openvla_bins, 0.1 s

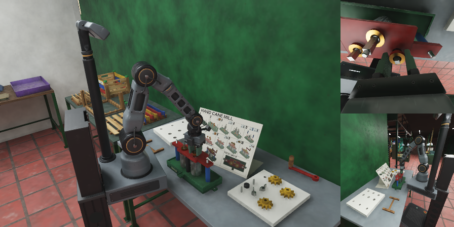R 130 195 1380, 7 91 40, 78 20 -59, 35. Base. Camera 918, -7 -91 -40

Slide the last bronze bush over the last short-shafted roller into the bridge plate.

128 131 129 128 128 128 68 128 128 128
